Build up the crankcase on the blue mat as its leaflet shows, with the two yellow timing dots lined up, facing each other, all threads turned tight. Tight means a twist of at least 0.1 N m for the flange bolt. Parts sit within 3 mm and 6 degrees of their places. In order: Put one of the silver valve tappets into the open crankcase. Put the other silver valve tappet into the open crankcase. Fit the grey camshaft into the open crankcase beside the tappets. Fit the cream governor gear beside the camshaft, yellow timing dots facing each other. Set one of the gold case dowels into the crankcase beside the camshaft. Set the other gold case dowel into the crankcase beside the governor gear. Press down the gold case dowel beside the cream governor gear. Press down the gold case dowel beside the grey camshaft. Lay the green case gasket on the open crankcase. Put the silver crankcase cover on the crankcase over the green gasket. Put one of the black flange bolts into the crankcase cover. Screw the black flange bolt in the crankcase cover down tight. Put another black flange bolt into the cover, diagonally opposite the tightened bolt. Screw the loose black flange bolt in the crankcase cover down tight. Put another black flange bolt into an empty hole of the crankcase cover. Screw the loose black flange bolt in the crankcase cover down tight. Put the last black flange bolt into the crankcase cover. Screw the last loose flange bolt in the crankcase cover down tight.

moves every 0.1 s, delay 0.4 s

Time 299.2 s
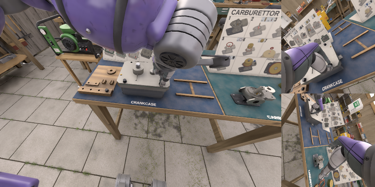C551 R604528276535591523446500584096t515488623i521606624m504606625r487607622e598486173 L521561315499600505483504402002t516466624i516444625m506455562r490457555e445495300

L500500500500540499500e488512499
L501500500500539499500
L501500500500539500500
L500501500500541500500
L500501499500544500500e518528513
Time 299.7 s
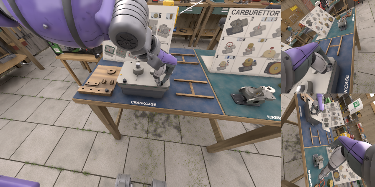C551 R604527276536591523446500584096t515488623i521606624m504606625r487607622e598486173 L521561314503600503412504453002t516466624i516443626m506455562r490457555e424503298

L500501499500549500500
L500501499500553500500e541518514
L500501499500555500500
L500501499500555500500
L500501499500554500500e559501505
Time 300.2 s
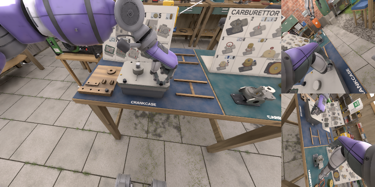C551 R604527276536591523446500584096t515488623i521606624m504606625r487607622e598486173 L521561314505600500403504525002t516466624i516444625m506455562r490457555e426516302

L500500500500550500500
L500500499501531501500
L500500499501512501500
Lt499487496i502510496
hold
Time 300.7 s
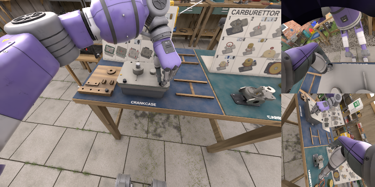C551 R604528276536591523446500584096t515488623i521606624m504606625r487607622e598485173 L521561314504600495468506594002t516467624i516444625m506455562r490457555e451522307

L500500500t499491498i501507498
L500501501501499502500t500497499i500502499
L500501502501498503500t501501500i500499500
L500501501501495502500t501502500i500499500
L500500501501492501500t501502500i500499500
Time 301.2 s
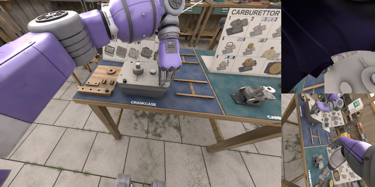C551 R604528276536591523446500584096t515488623i521606624m504606625r487607622e598485173 L521561314503600494495507600002t516467624i516444625m506455562r490457555e460522307

L500500501500485500500t500503500i499498500
L500500501500476500500i499497500e474499501
L499501501500460500500t500501500
L499500500501447500500t500499500e442497496
L498499500500440500500t500499500e437489490
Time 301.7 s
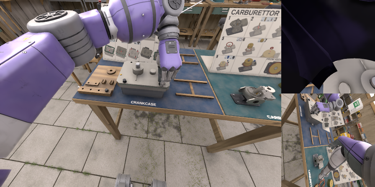C551 R604528276536591523446500584096t515488623i521606624m504606625r487607622e598486173 L521562314500600494488506599005t517469624i516442626m506455562r490457555e459522307

L499499500500441499500m500500501r500500501
L500500499500446499500i500498500m500500502r500501503e456477484
L500500499500451499500t499500500m500500503r500502504e468467483
L500499499500456499500m500500505r500501505
L500499499500460499500i500499500m500501507r500501506
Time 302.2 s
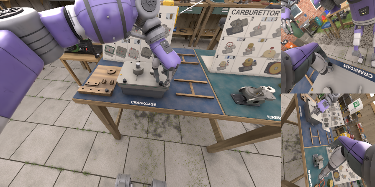C551 R604528276536591523446500584096t515488623i521606624m504606625r487607622e598486173 L521562314503600497423504564008t517470624i515439626m506455562r490457555e437520305

L500499499500463499500t499500500m500501504r500501506
L500500499500464500500m500500502e506480495
L500501499500460501500m500500502r500501503e509502505
L500500500500456500500e515516512
L501499501500453499500r500500501
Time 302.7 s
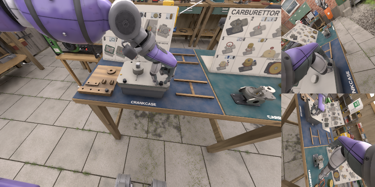C551 R604527276536591523446500584096t515488623i521606624m504606625r487607622e598486173 L521562314505600500401505489009t516470624i515437626m506455566r490459560e422504298

L501499501500447500500m500500502
L501499500500441501500m500500502e560484507
L501500500501438501500
L501500500501439501500m500500502e566486497
L501500500500439501500
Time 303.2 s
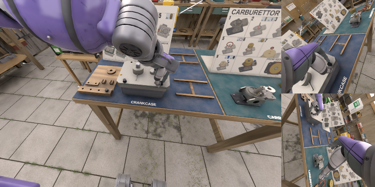C551 R604527276536591523446500584096t515488623i521606624m504606625r487607622e598485173 L521562314503600503440504420009t515470624i515436626m507456571r490460566e429502299

L500500500500438501500e555497492
L501501499499438501500e546514497
L501500499500448501500
L500501499499471501500
hold
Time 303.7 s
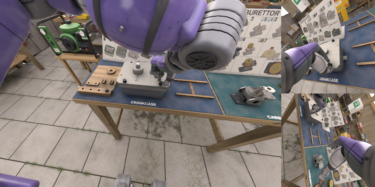C551 R604527276536591523446500584096t515488623i521606624m504606625r487607622e598485173 L521561314499600505543505410009t515470624i515436626m507456574r490460566e460496300

hold
hold
Lt500496500i500506500
hold
L500500500500501500500t500496500i501506500
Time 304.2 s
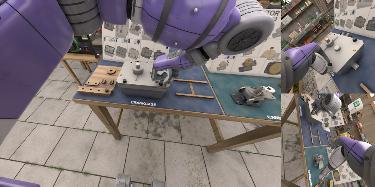C551 R604528276536591523446500584096t515488623i521606624m504606625r487607622e598485173 L521562314495600502591505460009t515470624i515436626m507456574r490460566e474501299

Lt500496500
L500500500500502500500i500502499
L500500500500502500500t500497499i501507498
L500500500500502500500t501491497i502513496m500500497r500500498
L500500500500504500500t501485494i503519493r500500497
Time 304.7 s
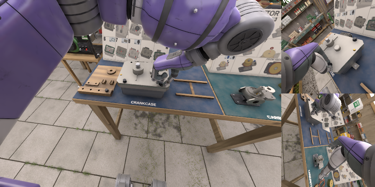C551 R604528276536591523446500584096t515488623i521606624m504606625r487607622e598486173 L521562314495600502591505459003t515467624i516440626m507456574r490460566e474501299

L501500500500511500500t501484494i503519493m500500497
L501499500500520500500t501484494m500500497r500500497e490491499
L500499500500534499500m500500497r500500497e481479496
L500500500500548499500i503519492m500500497
L500500500500554500500m500500497r500500497
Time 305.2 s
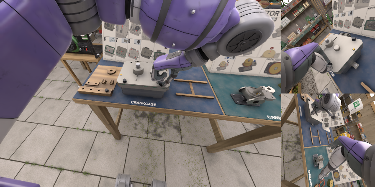C551 R604528276536591523446500584096t515488623i521606624m504606625r487607622e598486173 L521562314495600502589505455001t516465624i516442626m507456572r490460565e474501300

L500500500500554500500
L500499500500555499500i503518493m500500497r500499497
L500499500499555499500e441508500
L500500500499555500500m500500497r500499498
L500500500500554500500
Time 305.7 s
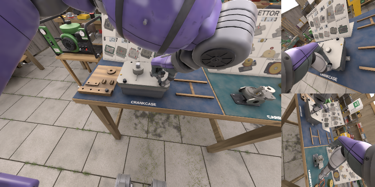C551 R604527276536591523446500584096t515488623i521606624m504606625r487607622e598486173 L521562314497600504541505409001t515465624i516443626m507456568r490460561e461494300

L500500500500550499500e455516493
L500500499499547499500m500499498r500499499
L500500499499543500500
L500500500500541499500
L500500500500541499500e495517503
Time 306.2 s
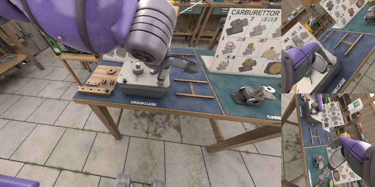C551 R604527276535591523446500584096t515488623i521606624m504606625r487607622e598486173 L521562314502600504445504416001t515465624i516443626m507456564r490459557e432500300

L500500500499541500500
L500500500500542500500
L500500500500546500500
L500500500500550500500e535523515
L501500500500555500500
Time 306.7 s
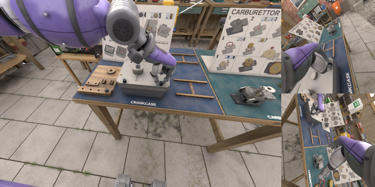C551 R604527276536591523446500584096t515488623i521606624m504606625r487607622e598486173 L521562314505600501402505481001t515465624i516443626m507455563r490458556e421508298

L501500500500555500500e553508511
L500500500500556500500
L500500500500556500500
L500500500500548500500e553496499
L500499500501529501500
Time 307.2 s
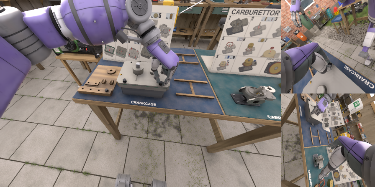C551 R604527276536591523446500584096t515488623i521606624m504606625r487607622e598486173 L521562314504600497415505553001t515465624i516443626m507455562r490458556e435521305

L500499500502510501500
hold
hold
Lt501489497i502512496
L500500500500498500500t500497499i500503499
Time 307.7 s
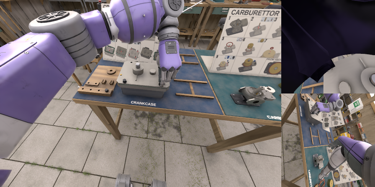C551 R604528276536591523446500584096t515488623i521606624m504606625r487607622e597485173 L521562314501600493494507600001t516465624i516443626m507455562r490458556e461522307

L500499500500495500500t500501500i500499500
L500499500500492500500t500501500i500499500
L500499500500486500500t500502500i500498500
L500500500500478500500t500502500i499498500
L499500501500465500500t500504500i499496500
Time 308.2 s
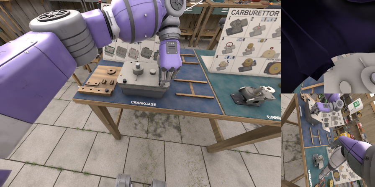C551 R604528276536591523446500584096t515488623i521606624m504606625r487607622e598486173 L521562314500600494494506600003t516466624i516442626m507455562r490458556e461522307

L499500501500453500500t500503500m500500501e448497497
L498500500500446500500t500501500i500496499m500501505r500501504
L499500500500445500500m500501504r500502506
L499500499500446500500m499501507r500502507e452483486
L500500499500448499500m499500504r500501506
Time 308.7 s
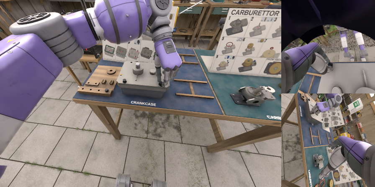C551 R604528276535591523446500584096t515488623i521606624m504606625r487607622e598486173 L521562314502600495452505588008t515470624i515439626m507455562r490458556e451523307

L500499499500454499500m500499504e476463484
L500499499500461499500i500501500m500500502
L500499500500463499500m500500502r500500501
L500501499500463500500m500500502
L500500499500463500500m500500502e507489499
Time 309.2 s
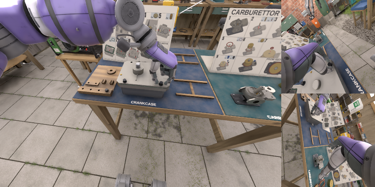C551 R604528276535591523446500584096t515488623i521606624m504606625r487607622e598486173 L521562314504600499401504510010t515470624i515435625m506456570r490460564e425515301

L500500500500462500500m500500502e510508507
L500500501500456500500
L501500501500449500500m500500501
L502498500501445500500
L501499500501445500500e558484504
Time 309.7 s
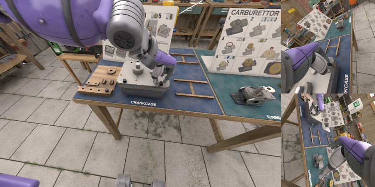C551 R604528276536591523446500584096t515488623i521606624m504606625r487607622e598486173 L521562314504600502416504446009t515470624i516436625m506456573r490460566e424500297

L500500500500445501500
L500500500500444501500e559492498
L501501499500444501500e557494494
L501500499500445501500
L501500499500445501500
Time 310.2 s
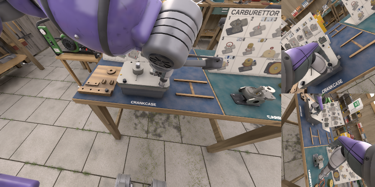C551 R604528276536591523446500584096t515488623i521606624m504606625r487607622e598485173 L521561314501600505493505400009t515470624i516436625m506456574r490460566e443497301

L501501500499447501500e532521501
L500501500500465501500
hold
L499500500500498500500
L500500500
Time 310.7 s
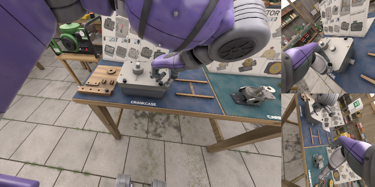C551 R604527276536591523446500584096t515488623i521606624m504606625r487607622e598485173 L521561314496600503581505441009t515470624i516436625m506456574r490460566e469497299

hold
hold
hold
Lt500496500i500504500
hold
L500500500500501500500
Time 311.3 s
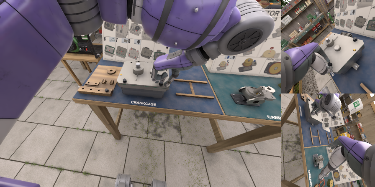C551 R604528276536591523446500584096t515488623i521606624m504606625r487607622e598486173 L521562314495600502591505460009t515470624i516436625m506456574r490460566e474501299

Lt499496500i500504500
L500500500500502500500i500504500
L500500500500502500500t500496500i500501500
L500500500500503500500t501496498i501505498
L500500500500504500500t501489496i502511496m500500497r500500497
L500500500500511500500t502485494i503517493
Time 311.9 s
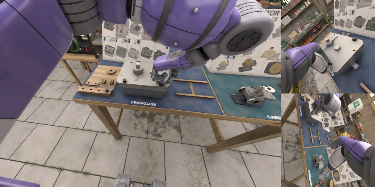C551 R604528276536591523446500584096t515488623i521606624m504606625r487607622e598486173 L521562314495600502591505459003t515466624i516440625m506456574r490460566e474501299

L500500500500520500500t501485495m500500497r500500497e491493500
L500499500500534500500t501485495i503516494m500500497r500500497e481481497
L499499500500547500500m500500497e470478497
L499500500500553499500m500500497r500500497
L500500500500555499500m500500497r500499497
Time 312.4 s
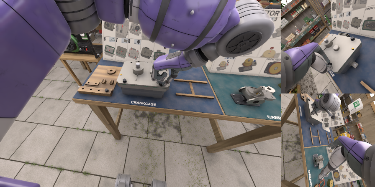C551 R604528276536591523446500584096t515488623i521606624m504606625r487607622e598486173 L521562314495600502587505450001t516464624i516441625m507456572r490460564e473500299

L500499501500554499500
L500500501500554500500m500500497r500499497
L500500500500555500500
L500500500499554500500i502514494m500500497r500499498e445517495
L500500500499550499500
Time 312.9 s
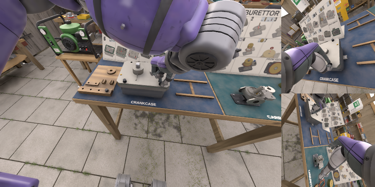C551 R604527276535591523446500584096t515488623i521606624m504606625r487607622e598486173 L521562314499600505522505403001t515465624i517442625m507456568r490460559e456494300

L500500500500547499500
L500500500500543499500e478514496
L500500501500540500500
L501500501500539500500e497515503
L501499501500540499500t503485495m500499499r500499500
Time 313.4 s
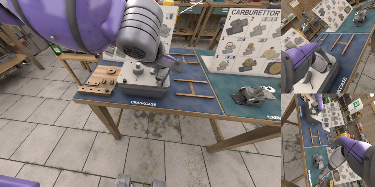C551 R604527276535591523446500584096t515488623i521606624m504606625r487607622e598486173 L521562314503600503432504427001t515465624i516442625m507456564r490458556e428502299

L501500500500541499500
L501500500500543500500e518527512
L501500500500549500500
L501500500500553500500e542518514
L501500499500555500500
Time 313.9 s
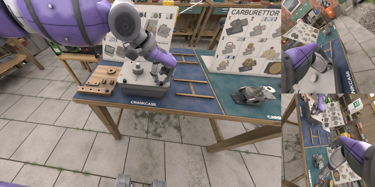C551 R604527276536591523446500584096t515488623i521606624m504606625r487607622e598486173 L521562314505600500400505493001t516465624i516442625m507455563r490458556e422511299

L501500499500557500500e559503509
L501500499500556500500
L500499499500552501500
L500499499500532501500
L500500499501513501500
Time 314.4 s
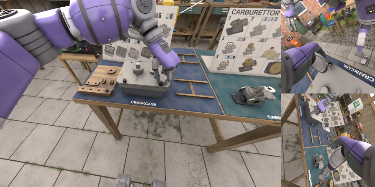C551 R604527276536591523446500584096t515488623i521606624m504606625r487607622e598485173 L521562314504600496432506573001t517464624i516442625m507455563r490457556e440522306

Lt499484494i502515495
hold
Lt500488496i502511496
L500499500500499501500t500496499i501504499
L500499500500498501500t501501500i501500500
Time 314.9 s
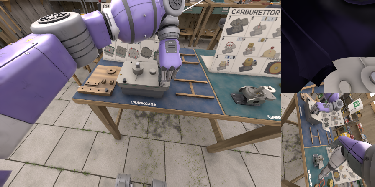C551 R604527276536591523446500584096t515488623i521606624m504606625r487607622e598485173 L521562314501600493494507600001t518464624i516442625m507455562r490457556e461523307

L500499500500496500500t501501500i500499500
L500499500500493500500t501502500i500498500
L499499500500486500500t500502499i499498499e484497501
L499500500500477500500
L499500500501462500500t500501500
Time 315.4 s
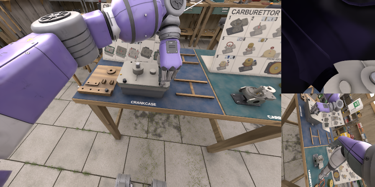C551 R604527276536591523446500584096t515488623i521606624m504606625r487607622e598485173 L521562314500600494493506600003t517466624i516441625m507455562r490457556e461522307

L499500500500448500500t499502500i500499500m500500502r500502504e444497497
L499499500500440500500t499502501i500499501r500501505
L499499500500441500500i500499501m500501507r500501505
Re500501500 L500500500500445499500t499501500i500499500m500501504r500501505e454479485
L500500500500451499500t499500500m499501507r500501504e466466483
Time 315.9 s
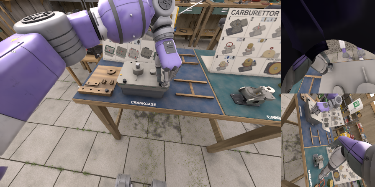C551 R604528276535591523446500584096t515488623i521606624m504606625r487607622e598486173 L521562314502600495459505591007t517468624i516439624m507455562r490457556e450523307

L499499499500456499500i499499500m499501505r500501504
L500499499500460499500t499500500m500500505
L500499499500463499500
L500500499500462500500m500500502e505480495
L500500499500459501500e509502505
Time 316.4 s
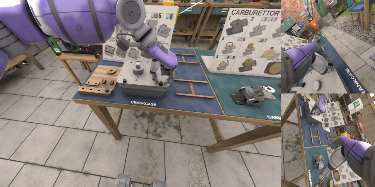C551 R604527276535591523446500584096t515488623i521606624m504606625r487607622e598486173 L521562314504600499401504513009t516470624i516437625m507456569r490459563e425513301

L501500500500455500500e517517513
L501500502500450500500
L501500501500445500500
L501499500501440500500e560484507
L501499500501439501500e566483502
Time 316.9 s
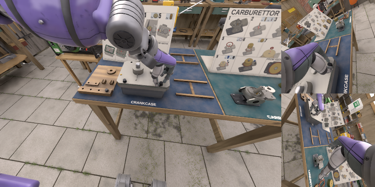C551 R604527276536591523446500584096t515488623i521606624m504606625r487607622e598486173 L521562314503600502417504444009t515470624i515436625m506457574r490460566e424501298

L501500500500439502500e565486497
L501500499500439502500e561492494
L500500499500438501500e555494490
L501500499500439501500e544510495
L501501499500449501500
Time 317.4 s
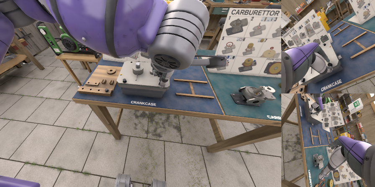C551 R604528276536591523446500584096t515488623i521606624m504606625r487607622e598486173 L521562314501600504502504400009t515470624i515436625m506457574r490460566e448499302

L500501500499474501500
hold
hold
hold
L501501500t500496500i501505500
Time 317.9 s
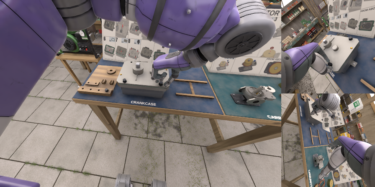C551 R604527276536591523446500584096t515488623i521606624m504606625r487607622e598486173 L521561314496600502589505454009t515470624i515436625m506457574r490460566e473500299

hold
L500501500500501500500t500496500i501505500
Lt499496500i500505500
L500500500500502500500t500496500i499500500
L500500500500502500500t500499500i500502499
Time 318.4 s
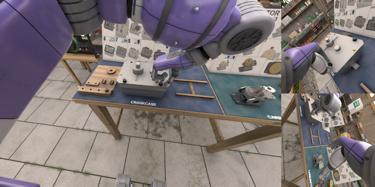C551 R604527276536591523446500584096t515488623i521606624m504606625r487607622e598486173 L521562314495600501591505459008t515470624i515437625m506457574r490460566e474501299

L500500500500502500500t501494498i502509497m500500499r500500499
L500500500500504500500t501488496i503515495m500500497r500500497
L500500500500511500500t501484494i503518493
L500500500500520500500m500500497r500500497e490492500
L500499500500535499500t501484494i502517493m500500497r500500497e481480497
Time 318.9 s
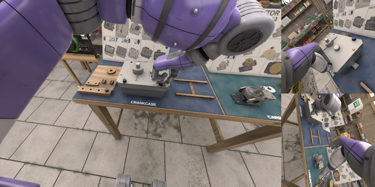C551 R604527276536591523446500584096t515488623i521606624m504606625r487607622e598486173 L521562314495600501590505457002t515466625i515440626m506457574r490460566e474501299

L500499500500548499500m500500497
L499500499500555499500m500500497r500500497
L499499500500556500500m500500497r500499497
L500499500500556500500
L500500500500556499500i503517494m500500497r500499498e440510500
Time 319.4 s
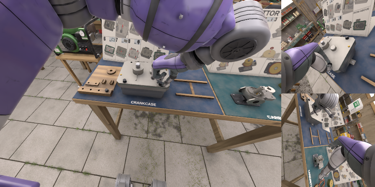C551 R604528276535591523446500584096t515488623i521606624m504606625r487607622e598486173 L521562314496600503573505432000t515465624i516442625m506456571r490460562e469497299

L499500500499556499500
L499499500499556500500m500500497r500499498e444517494
L500500500500550499500
L500500500500547499500
L500500500499543500500m500499498r500499499
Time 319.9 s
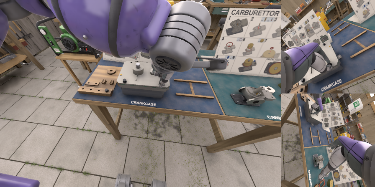C551 R604528276535591523446500584096t515488623i521606624m504606625r487607622e598486173 L521562314500600505490505401000t515465624i516442625m506456567r490459558e443497301

L500500501499541500500
L501499501499540499500
L501499501499543499500e506547511
L501500501500548500500
L500500501500552500500
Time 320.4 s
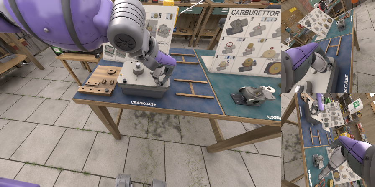C551 R604528276535591523446500584096t515488623i521606624m504606625r487607622e598486173 L521562314504600502410504456000t515464624i516442626m506456563r490457556e423506298

L501500500500555500500
L500500500500557500500
L501500500500557500500e558501509
L501499500500557500500
L501499500501558501500e562488499
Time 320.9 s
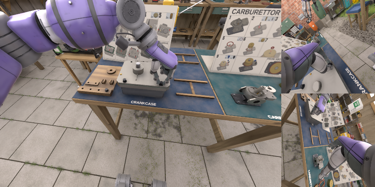C551 R604527276536591523446500584096t515488623i521606624m504606625r487607622e598486173 L521562314504600498406505534001t516465624i516443626m506455562r490457555e428523303

L501499500500547501500e551483496
L501499500500526501500
hold
hold
hold
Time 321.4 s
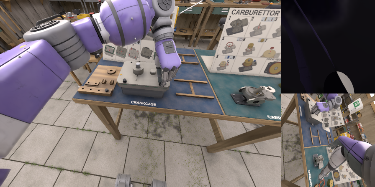C551 R604527276536591523446500584096t515488623i521606624m504606625r487607622e598486173 L521562314503600494471507595001t516465624i516443626m506455562r490457555e457525307

L500499500501499501500t500491497i501509497
L500499500501498501500t500499500i500501500
L500498500501496501500t500501500i500499500
L500498500500493500500t500502500i500499500
L500499500500486500500t500502500i500498500
